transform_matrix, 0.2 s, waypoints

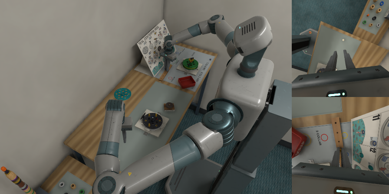R 594 -492 25, 0 0 -100, 97 -26 0, 8. L 485 309 182, 0 0 -100, 87 50 0, 27. Base. Camera 85 754 1139, 33 -59 -73, -87 -49 -1
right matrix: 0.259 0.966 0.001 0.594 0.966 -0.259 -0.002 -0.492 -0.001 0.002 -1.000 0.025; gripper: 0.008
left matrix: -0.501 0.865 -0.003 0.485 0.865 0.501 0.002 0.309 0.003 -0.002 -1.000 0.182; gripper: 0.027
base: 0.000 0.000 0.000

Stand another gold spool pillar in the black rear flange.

right matrix: 0.258 0.966 0.001 0.594 0.966 -0.258 -0.001 -0.491 -0.001 0.001 -1.000 0.033; gripper: 0.001
left matrix: -0.501 0.865 -0.003 0.485 0.865 0.501 0.000 0.309 0.001 -0.003 -1.000 0.182
